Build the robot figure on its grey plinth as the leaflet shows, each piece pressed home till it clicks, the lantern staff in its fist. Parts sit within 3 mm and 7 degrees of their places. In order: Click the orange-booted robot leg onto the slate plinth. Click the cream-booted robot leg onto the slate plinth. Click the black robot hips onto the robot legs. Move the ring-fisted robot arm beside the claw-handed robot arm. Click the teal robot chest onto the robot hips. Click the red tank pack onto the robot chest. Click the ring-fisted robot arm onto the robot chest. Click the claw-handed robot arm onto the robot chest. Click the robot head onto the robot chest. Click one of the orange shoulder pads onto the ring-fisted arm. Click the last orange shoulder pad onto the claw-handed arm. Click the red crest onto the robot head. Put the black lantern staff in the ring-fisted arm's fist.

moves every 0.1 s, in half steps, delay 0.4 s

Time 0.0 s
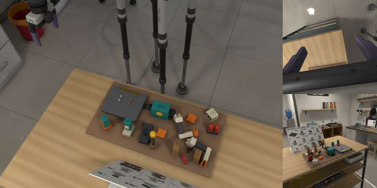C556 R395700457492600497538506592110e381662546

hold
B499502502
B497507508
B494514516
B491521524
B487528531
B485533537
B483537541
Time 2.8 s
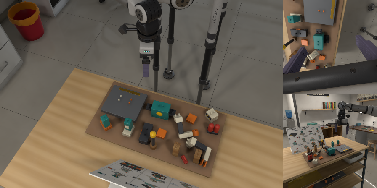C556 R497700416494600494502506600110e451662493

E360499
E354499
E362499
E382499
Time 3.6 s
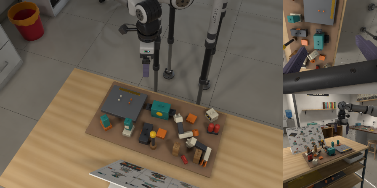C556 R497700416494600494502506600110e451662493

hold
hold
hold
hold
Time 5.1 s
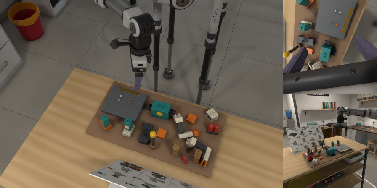C556 R483711405481597487482509598092e450667490

R442548452498474528500
R447548459498478523500
R458544467500484518500
R470536479501490511500
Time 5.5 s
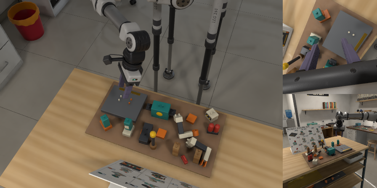C556 R471720395467592480461506592048e450669487

R483526488500494504500
R491514495
R496506497
R499502498498500501500
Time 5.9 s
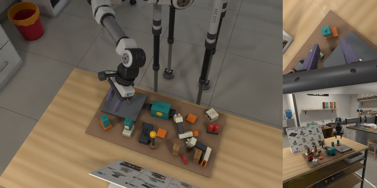C556 R461730387457587474448500586048e450673484

hold
hold
hold
R496512495
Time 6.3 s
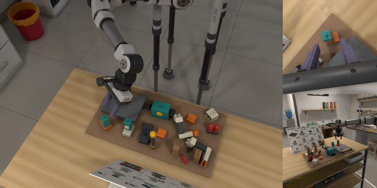C556 R459732385457586474447499585048e450674484

R489526490
R482544484
R475556481
R477548484
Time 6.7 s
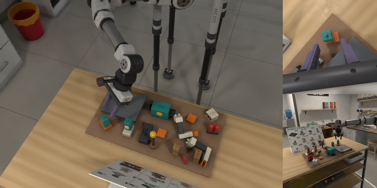C556 R459732385456586473447500585048e450674484

R484534490498498501500
R490518494
R494512496
hold
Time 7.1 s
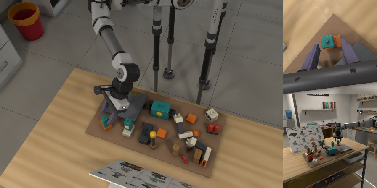C556 R455743382456586473447499585048e449680482

hold
R500498500500500500460
R500500500500500500460
R500500500500500500460
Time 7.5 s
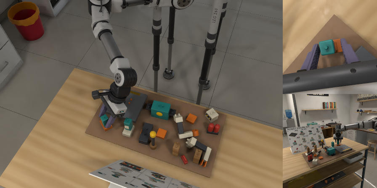C556 R453746381456586472446500584048e449682482

R500500500500500500460
hold
hold
hold
hold
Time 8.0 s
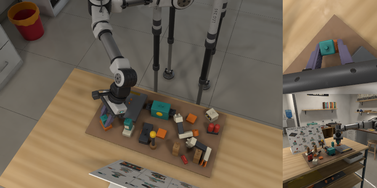C556 R453746381456586472446500584031e449682481

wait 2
R501486502500502500500
R503470505500506500500
R512458516500518500500
R525454528500532500500
R538452542500544500500
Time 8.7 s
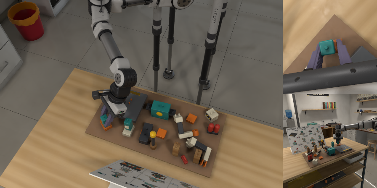C556 R453746381456586472446500584030e449682481

R545456552502554499500
R549462556502558499500
R552472557503560501500e521468470
R555484560501560502500e523460474
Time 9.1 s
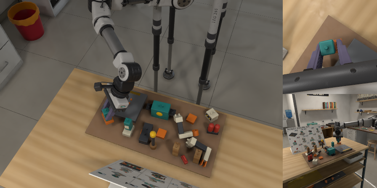C556 R458736386452586481465500594030e451676480

R557496559500558500500e520470477
R546518551500550500500e518476478
R533536537502540499500e515486480
R518536520502524499500
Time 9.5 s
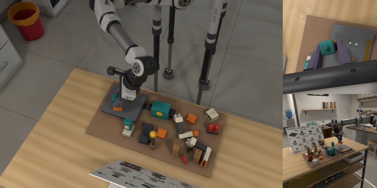C556 R467730397448586500501500600030e453671476

R508528507502512499500
R501516502
hold
hold
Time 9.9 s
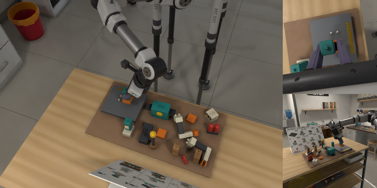C556 R476735406451585518534500594030e457666471

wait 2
R499508498
R499514498499500498500
R499516498
R500514500
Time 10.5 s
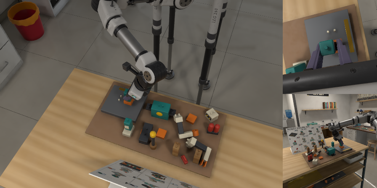C556 R476737407452585519536499593030e457668470

R500512500
R500514500
R498516501
R497522499501498497500
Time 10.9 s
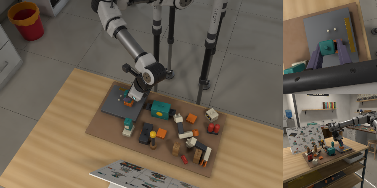C556 R476739406452586519536499593030e457669470

R496526500
R496526500500500496500
hold
hold
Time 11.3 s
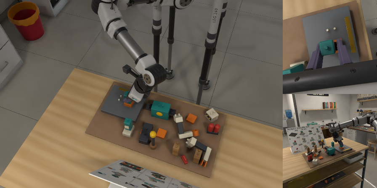C556 R476741406452586519536500593030e457670470

hold
R497516499499500498500
R498508501500500500500
R500502500
R500496500
hold
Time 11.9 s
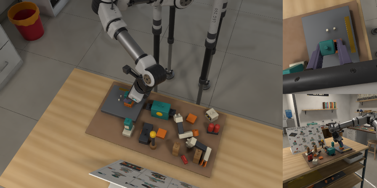C556 R476741406452586519536499593030e457670469

hold
R500496500500500500515
hold
hold
hold
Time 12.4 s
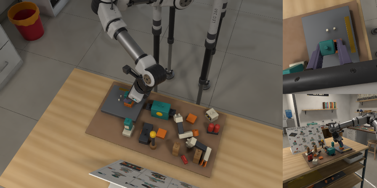C556 R476741406452586519536499593030e457670470

hold
hold
hold
hold
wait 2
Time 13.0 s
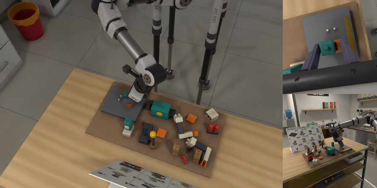C556 R476740406452586519536499593045e457669470

R506490499
R513476496
R524458491
R527448483498500496500
R513456467492500479500
R496470453486500460500
R480484450480500450500
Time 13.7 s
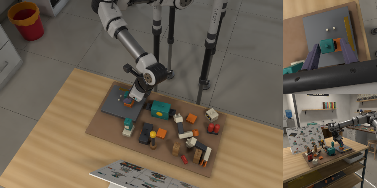C556 R478737406452586519536499593045e459667469

R479492450480500448500
R479498452480500448500
R479502452480500448500
R478504453480500450500
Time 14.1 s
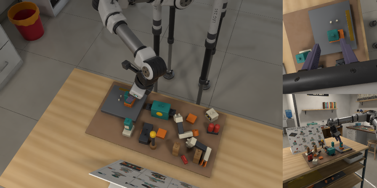C556 R480729400465593515536499593045e458667470

R479506452480500450500
R483510455482500458500
R486514462486500467500
R495518476490500478500
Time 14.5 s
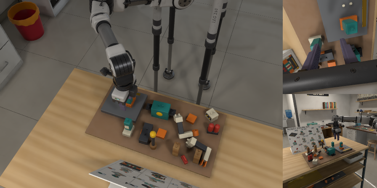C556 R476728389502600501535499594045e452678476

R502520486494500487500
R504514494
hold
R502502499
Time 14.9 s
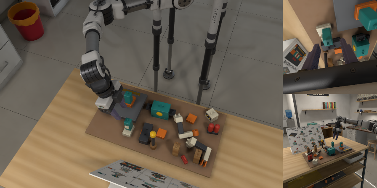C556 R472730379535593488535499594045e451692476

hold
hold
R507510497
R513524496497500499500
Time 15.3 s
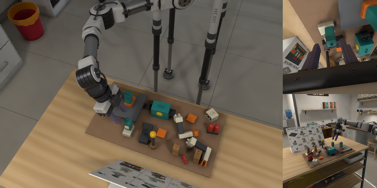C556 R473733378538591487535499594045e451693476

R521542492e502532495
R523552491
R523546491
R513534496
R507518497
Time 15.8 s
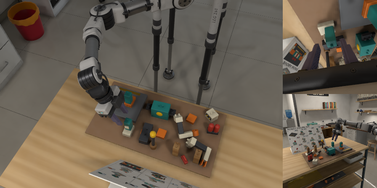C556 R475736378538591486534500594045e451697476

R504512498
hold
hold
R500500500500498500460
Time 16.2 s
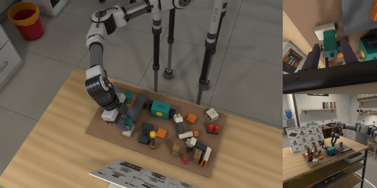C556 R478745376538591486535500594045e451701474

R500500500500498500460
R500500500500500500460
hold
R500500500500500500466
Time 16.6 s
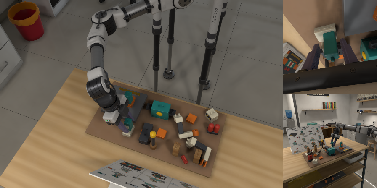C556 R479746376538591485534500594045e451701474

hold
hold
hold
hold
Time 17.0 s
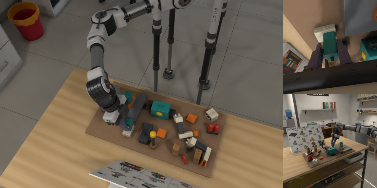C556 R479746376539591486534500594031e452701474

hold
R500488500
R498478501499494503500
R491474504494484507500
R483478506492472511500
R474482510490460516500
R468486513489452519500
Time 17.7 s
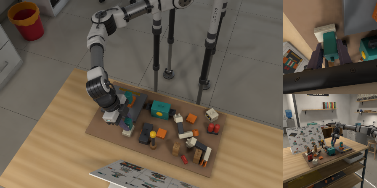C556 R479743376538591486532501595030e452700474

R467488514488448521500
R467488514490448520500
R469490515492448520500
R469492515493448519500
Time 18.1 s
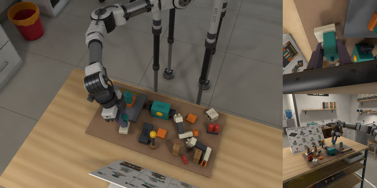C556 R475740377533594488510509599030e451697474

R472492516493446519500
R475492517495446518500
R476494516497446517500
R476494516499446516500
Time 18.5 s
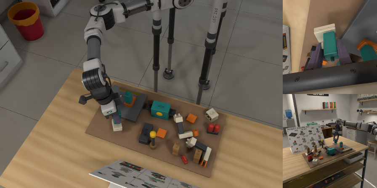C556 R467738381522597492466515593030e451692475

R478494519499444516500
R481494520501444515500
R482492522502446514500e497494508
R484492523504446513500
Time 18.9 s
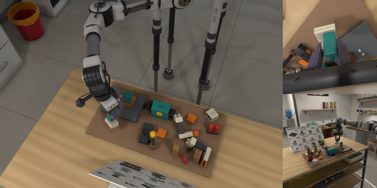C556 R462736384511599496431511572030e450689476

R488494526504446513500
R492494526506444513500
R497496526508444512500
R499496527510446511500
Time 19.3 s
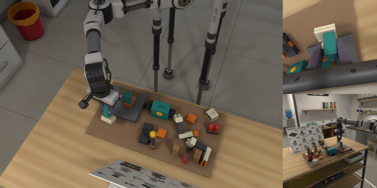C556 R458735388503600499410503544030e450688478

R502496528511446510500
R504496527512446512500
R508496525514446511500
R509498524515446508500e502470508
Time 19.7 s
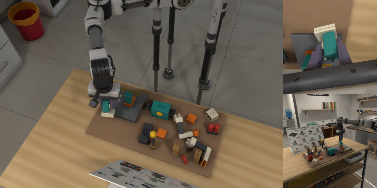C556 R457734394491600504400491500030e449684482

R512500525515446508500e504458509
R512498525518446509500e504462509
R515498526520448508500
R517500525520448508500
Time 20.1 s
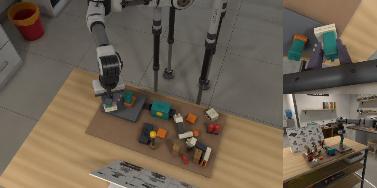C556 R458733400481598508410486460030e449680483

R519504526521448508500
R521506525522450505500
R519508522520458504500
R515512517517468503500
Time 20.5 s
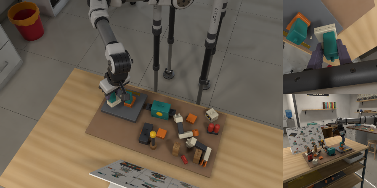C556 R461733405471595511433488427030e450674485

R508514512511480504500
R503512505505490502500
R501510502
R500506500500498500500
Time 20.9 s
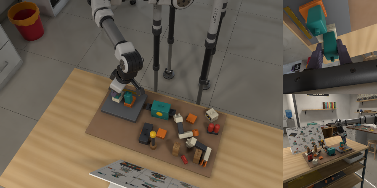C556 R465735410464592514459498409030e450672484

hold
hold
hold
hold
